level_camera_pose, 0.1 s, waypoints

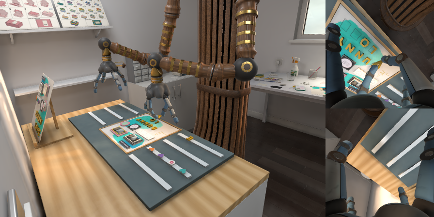R -374 350 1355, -1 100 0, -79 0 -61, 195, tips 0 -110 179, 146 0 158, 0 109 178, -146 0 158. L -42 428 1015, 1 100 0, 79 -1 61, 22, tips 0 20 179, 134 0 167, 0 -21 179, -135 0 166. Base. Camera 505, -2 36 93, 100 6 0
R407587589499600500421500439195t500500500i500500500m500500500r500500500 L489607504501600500579499561022t500500500i500500500m500500500r500500500 B500500500

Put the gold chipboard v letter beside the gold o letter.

R407587589498600499421498439195i499500500 L480608516499600500579501561007t500497499m500504498
